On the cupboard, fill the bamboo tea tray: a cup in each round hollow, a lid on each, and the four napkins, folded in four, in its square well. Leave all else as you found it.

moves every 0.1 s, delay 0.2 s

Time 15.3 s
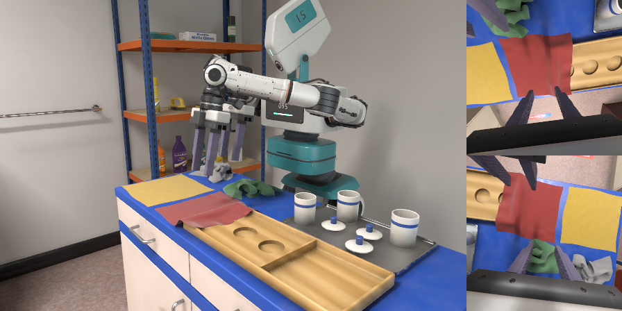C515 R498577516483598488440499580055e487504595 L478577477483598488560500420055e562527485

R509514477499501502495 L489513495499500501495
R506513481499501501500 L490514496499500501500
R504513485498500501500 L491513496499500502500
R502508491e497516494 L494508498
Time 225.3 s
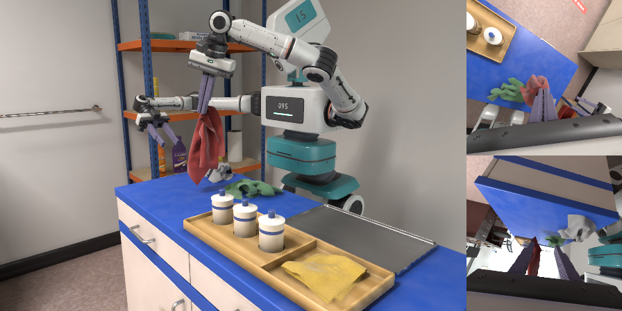C515 R440575573555552435574504567053e460544666 L477537511475594521408470524002e564503497

R505499495498500498500 L504490506507485496500
R505500495498500497500 L504491506506485496500
R505500495498500497500 L503492506506486496500
R505500495498501497503 L503493506506486496500
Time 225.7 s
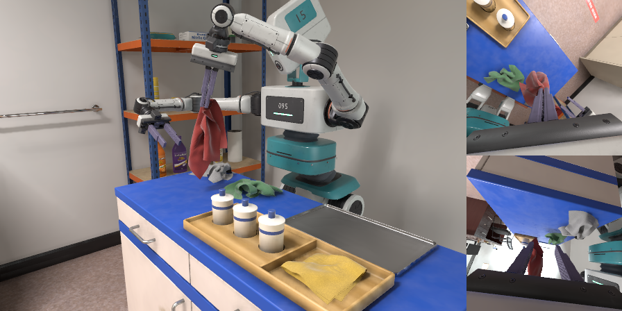C515 R443575571558548434574503567056e460545666 L479532514475594525403476496002e564501498

R505499495498501497500 L504493505506485497500
R504499495498500497500 L504493506507485497500
R505500494498500498500 L503495505507486496500
R505501495498500498504e499499499 L503496505507486496500
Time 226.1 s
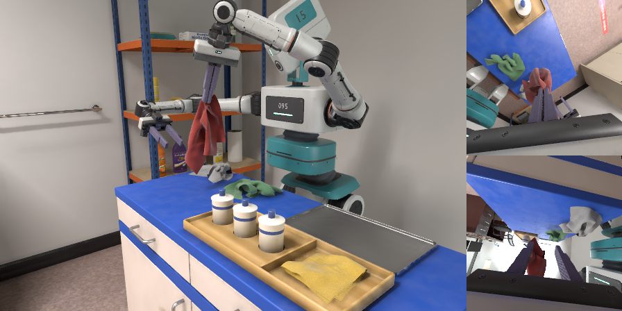C515 R445575568559543432575502566056e460546666 L481529516475593528405482473002e566499498

R505500495498500497500 L503496505507485496500
R504499495499500497500 L503497504506486496500
R503500497 L501499503504492498500
R501500499
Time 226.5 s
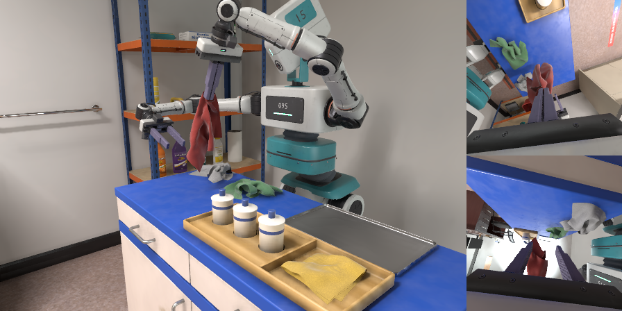C515 R447574566561539431575501566060e460547665 L482527519473591532413492451002e568498497

L501500500500500500500
hold
L500500499
hold
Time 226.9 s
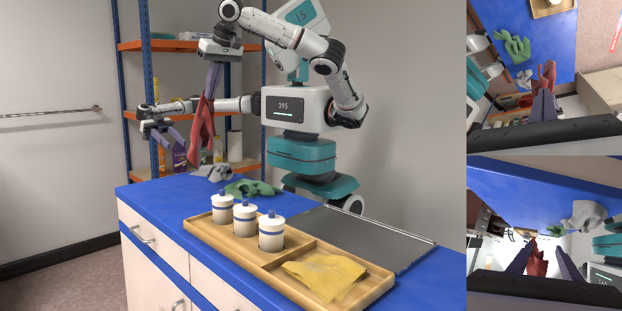C515 R448574565562538431575500566060e460547665 L483527519473590533417495444002e569498497

hold
hold
hold
hold
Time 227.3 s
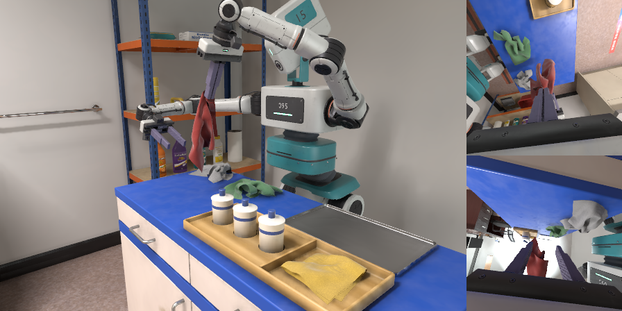C515 R448574565562538431575500566060e460547665 L483527519473591533417495444002e569498497

hold
hold
hold
hold
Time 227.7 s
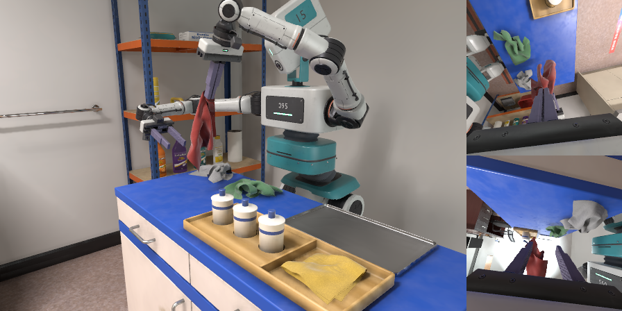C515 R448574565562538431575500566060e460547665 L483527519473591533417495444002e569498497

hold
hold
hold
hold
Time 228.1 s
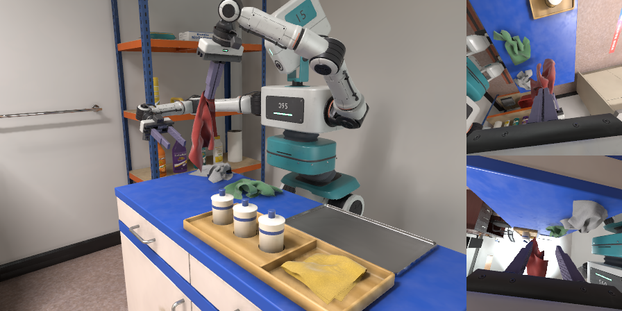C515 R448574565562538431575500566060e460547665 L483527519473591533417495444002e569498497

hold
R506490495495501496500
R513479491491501493500
R516475489490500492500
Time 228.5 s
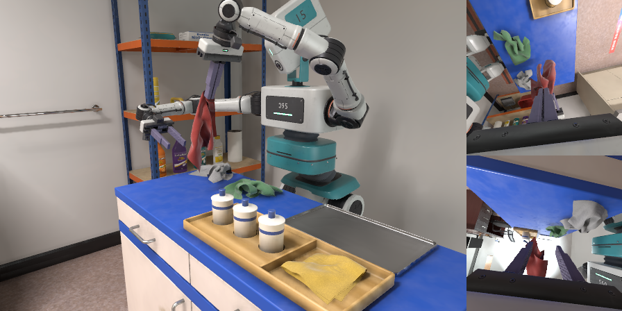C515 R448574565562538431575500566060e460547665 L483527519473591533417495444002e569498497

R515474489490500491500
R515475488490500491500
R514477490490500492500
R509486494494500495500
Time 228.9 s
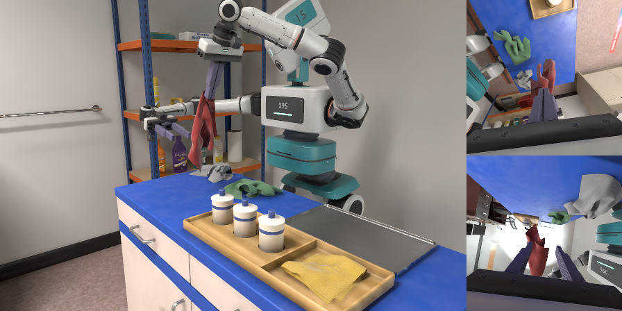C515 R454564561564520426575500566060e460549667 L483527519473591533417495444002e569498497

hold
hold
R500500500
hold
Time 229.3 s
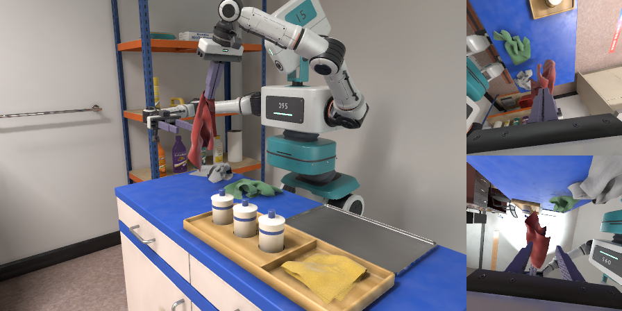C515 R458558558565509425575500566060e461551667 L483527519473591533417495444002e569498497

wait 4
R501500500499504499500 L498500500500494500500
R502500501499508499500 L497501499500489500500
R502500502499509499500 L497500499500488500500
R502500501499509499500 L496500499500488500500
R501501500499509499500 L495501499500488500500
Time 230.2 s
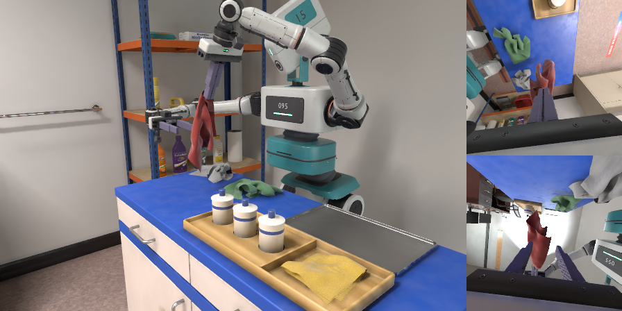C515 R459558558561507421579500561060e462551671 L482527519470591530422495438002e570497496

R501500500499509499500 L496501499500489500500
R502500499499509499500 L497500499500489500500
R502500499499509499500 L496500499500488500500
R501499499498509500500 L496501499500488500500
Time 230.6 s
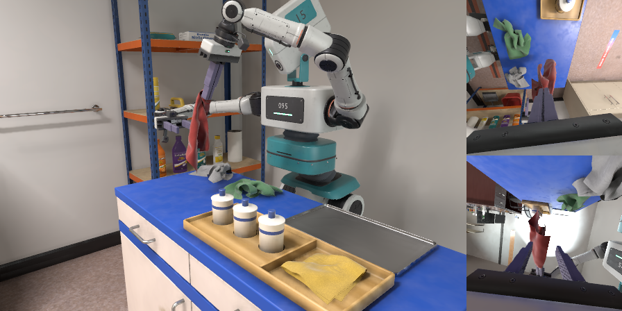C515 R459558558550505413587500550060e466551680 L480527519466591525434495425002e572495497

R501500498499509500500 L496501499500488500500
R502501497499509499500 L496500499500488500500
R503501496498509499500 L496501499500488500500e504492506
R503501494498509499500 L496501499500488501500e504492507
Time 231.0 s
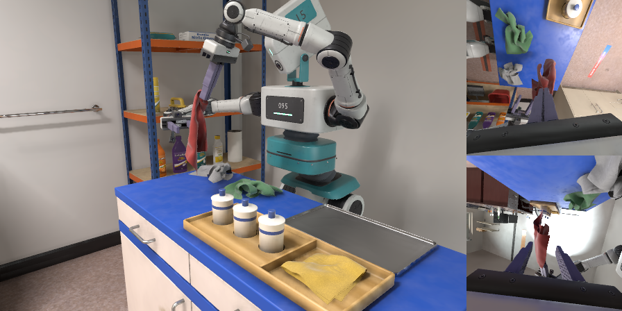C515 R460558557537503407593500537060e470551686 L478527518462591518449495414002e574493498

R503500492498509500500 L497500499500489501500e503492507
R503499490498509500500 L497501499500489500500e503486514
R504500489498509500500 L496501500500488500500e505477526
R505501488498509499500 L496501500499488500500e506474534
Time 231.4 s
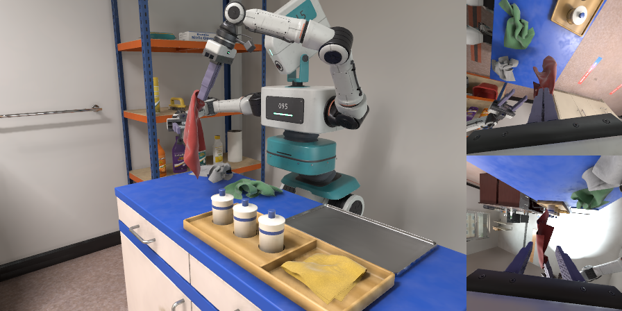C515 R461559555526501403597500526060e473551690 L477528518459590512463495407002e575490500

R505501486498509499500 L496500499499488500500e503476536
R505501484498509500500 L496500498500488500500e501480537
R505502485499508500500 L497500498500489500500e499485535
R503501492500505500500 L498500498500493500500
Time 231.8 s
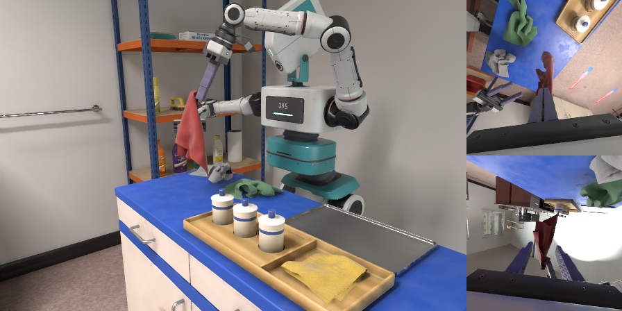C515 R463559549510497401599500510060e473554689 L475528517458591503483495402002e577480514

R500500498
hold
hold
hold
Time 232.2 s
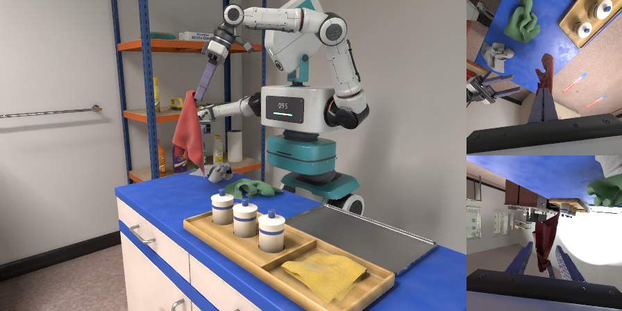C515 R464559545502497400600500502060e472559687 L474528517458591498494495400002e577476523

hold
hold
hold
hold
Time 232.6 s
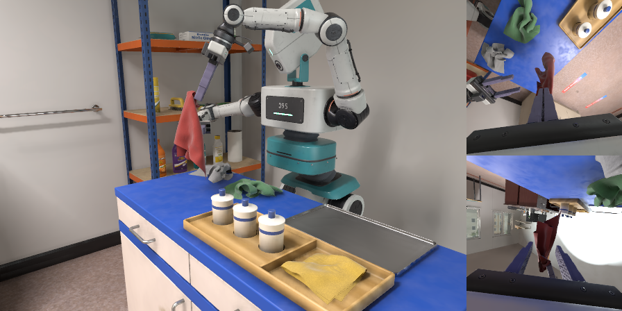C515 R464559545502497400600500502060e472559687 L474528517458591498493495400002e577476523

hold
hold
hold
hold
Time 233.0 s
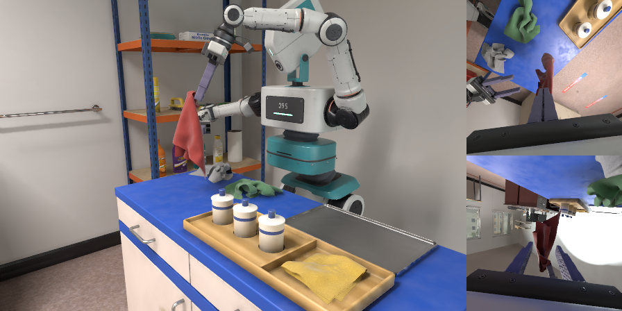C515 R464559545502497400600500502060e472559687 L474528517458591498493495400002e577476522

hold
hold
hold
hold
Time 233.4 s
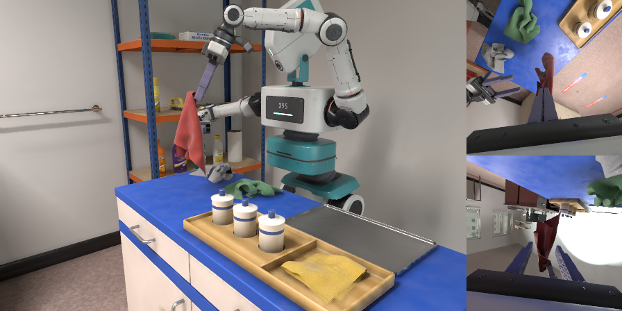C515 R464559545502497400600500502060e472559687 L474528517458591498493495400002e577476522

hold
hold
hold
hold
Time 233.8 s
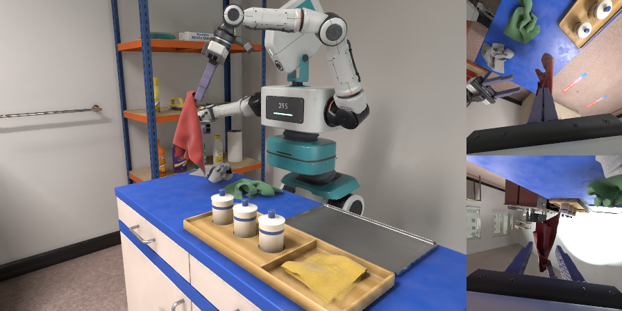C515 R464559545502497400600500502060e472559687 L474528517458591498493495400002e577476522

hold
hold
hold
hold
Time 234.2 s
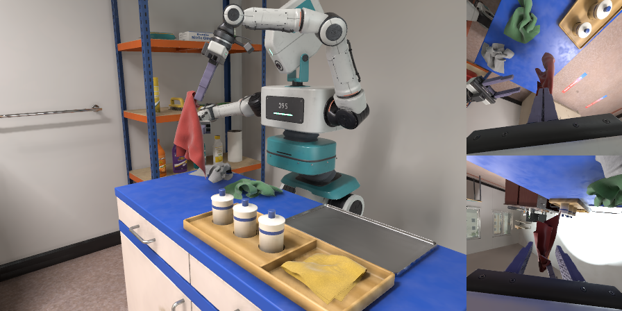C515 R464559545502497400600500502060e472559687 L474528517458591498493495400002e577476522

hold
hold
hold
hold
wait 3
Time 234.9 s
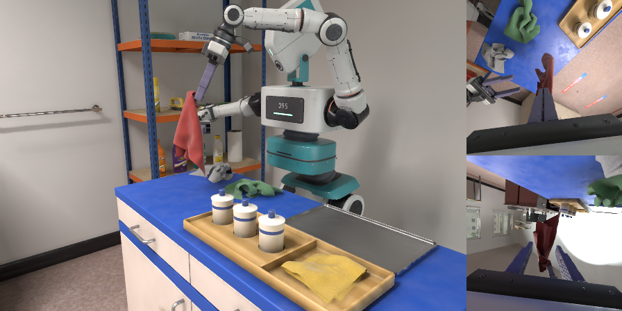C515 R464559545502497400600500502060e472559687 L474528517458591498493495400002e577476522

hold
R496500491500502500495
R492500482500505499489
R491500479499506500500 L500500500
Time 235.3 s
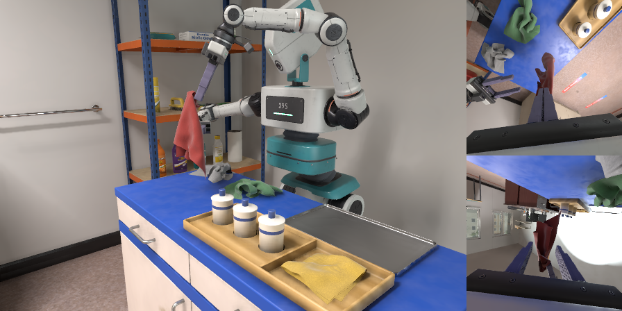C515 R464559545502497400600500502060e472559687 L474528517458591498493495400002e577476522

R491500480500506500487
R491499482500506500500
R493499483500506500495e498521480
R494500484500506500500e500524481
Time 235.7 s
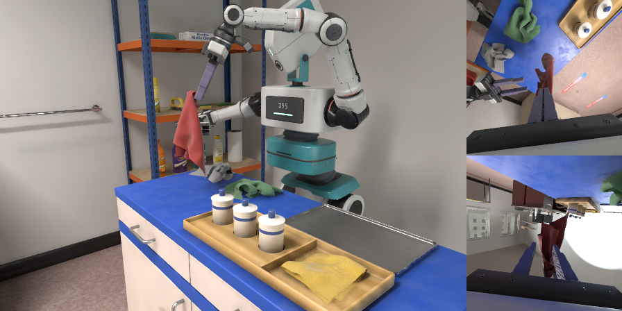C515 R460559536493496400600500493043e469566679 L474528517458591498493495400002e577476523

R495501486500506500500e500520481
R496500487
R497499487
R497499487
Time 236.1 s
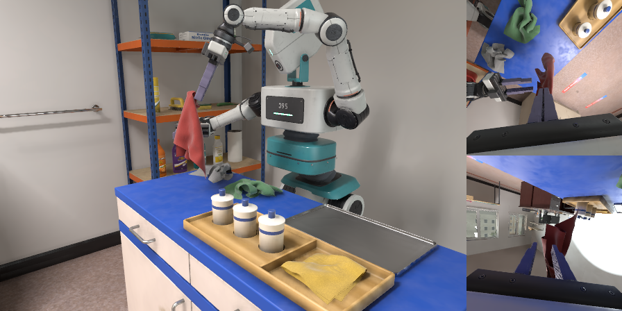C515 R458559529485496401599500485038e468574671 L474528517458591498493495400002e577476523

R498500488
R498500489
R498500490500500500497
R498500491500500500497
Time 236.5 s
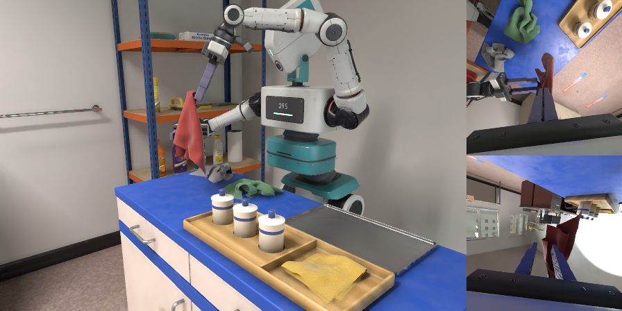C515 R456559524485496401599500485038e467575665 L474528517458591498493495400002e577476523

R499499491
R500499492
R501499494
R501500496
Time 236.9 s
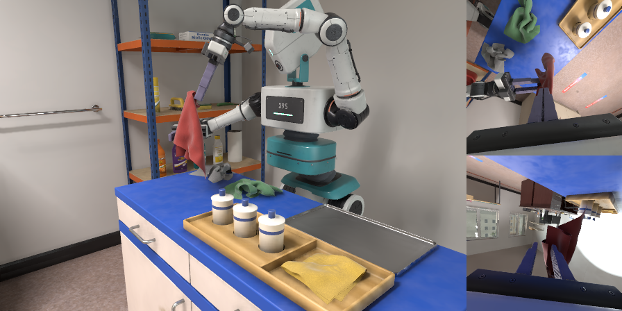C515 R456559519485496401599500485035e465576660 L474528517458591498493495400002e577476523

hold
hold
hold
hold
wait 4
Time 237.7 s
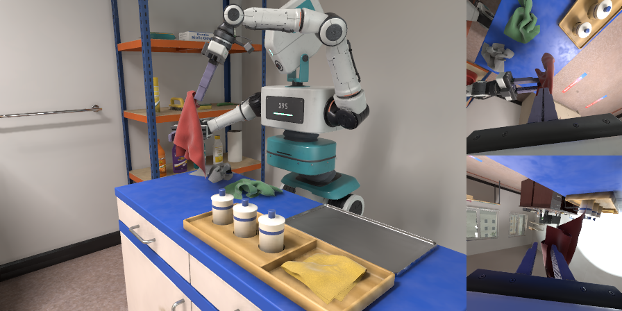C515 R456559518485496401599500485035e465576658 L474528517458591498493495400002e577477523

R500500500500500500465
hold
hold
hold
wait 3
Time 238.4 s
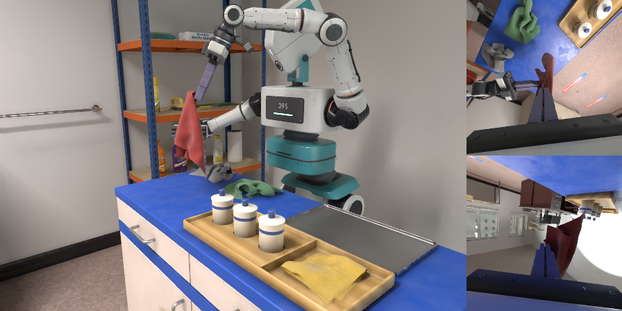C515 R456559518485496401599500485002e465576658 L474528517458591498493495400002e577477523

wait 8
Re496491502
Re494484503 Le500499503
Re494483503
Re494483502
Re494483502
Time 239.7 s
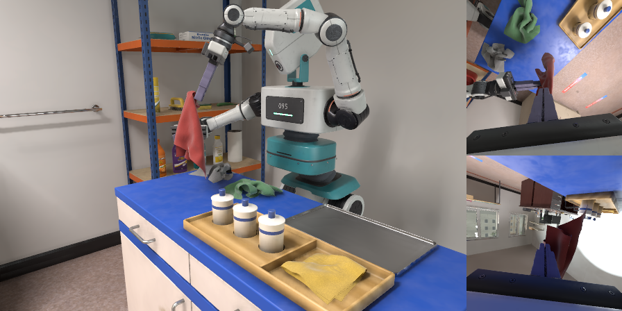C515 R456559518485496401599500485002e464573659 L474528517458591498493495400002e577476523

Re495484501
Re495482501
Re496484500
Re496483500
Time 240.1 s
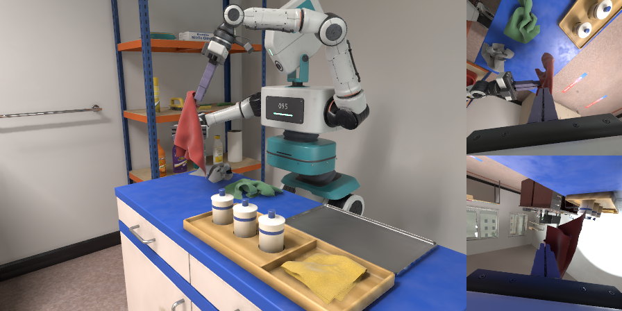C515 R456559518485496401599500485002e461566660 L474528517458591498493495400002e577476523

R500500500e496482499
Re496481499
Re496479500
Re497479497
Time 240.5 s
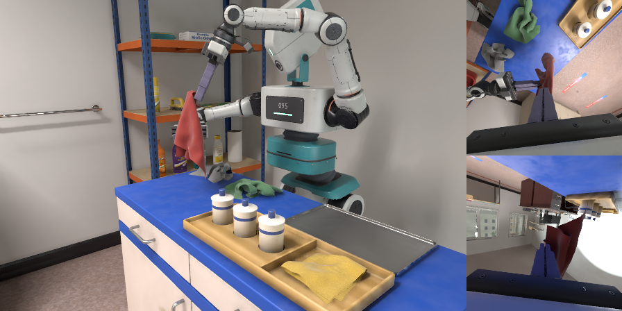C515 R456559518485496401599500485002e460559660 L474528517458591498493495400002e577476523

Re497477497
Re497475497
Re497477495
Re499474494
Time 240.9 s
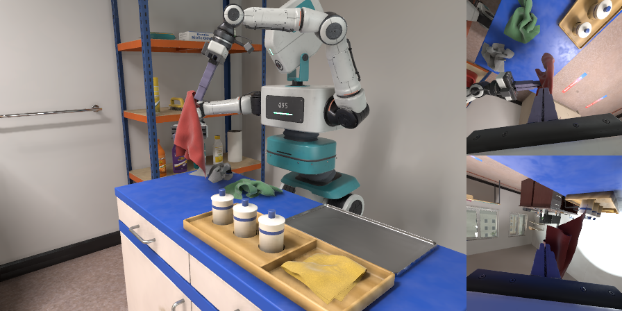C515 R456558518485496401599500485002e458550659 L474528517458591498493495400002e577476523

Re500472491
Re501470490
Re502470489
R501497502504499501500e504470495 L501500499499502500500
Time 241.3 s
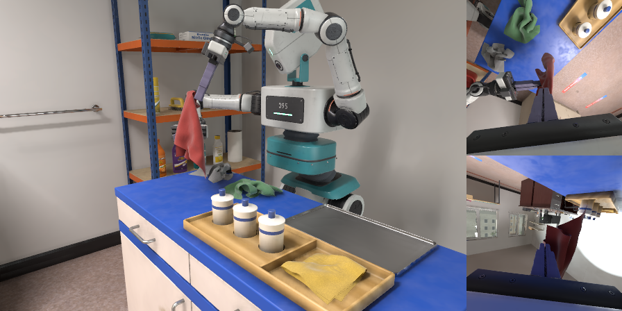C515 R456559518485496401599500485002e458539656 L474528517458591498493495400002e577477523

R502495505510497503500 L504502497498506499500
R502493507514496505500 L505503496498509499500e503504485
R503493507514495505500 L505504495498509499500e503505483
R504493506514495505500 L505503494498509499500e503504488
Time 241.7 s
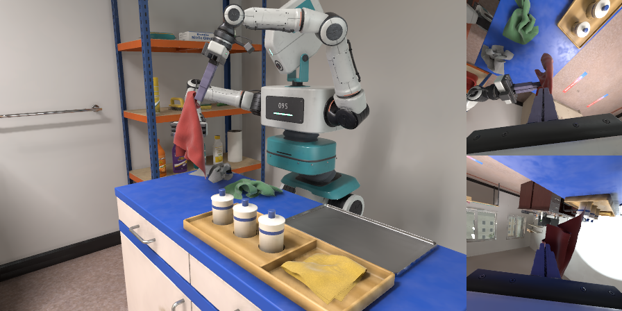C515 R456557519487502401599503487002e459526655 L475529516458591499489494401002e577476522

R504493507514496505500 L505503495497509499500e503503492
R504492507514496505500 L506503496497508499500e503504491
R503492507514495505500 L506503496497508499500e502505487
R503493507515495505500 L505503495497509499500e502506487
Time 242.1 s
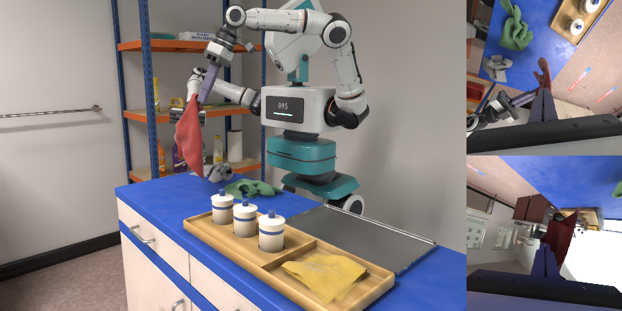C515 R458554522493522403599512496002e465512658 L477530514460592501475490404002e579478517

R503493507514495505500 L505503495498509498500e501504490
R503493507514496505500 L505503496498509498500e501503493
R503492507514496505500 L504503496497509499500
R503492507514495505500 L505504495497509499500
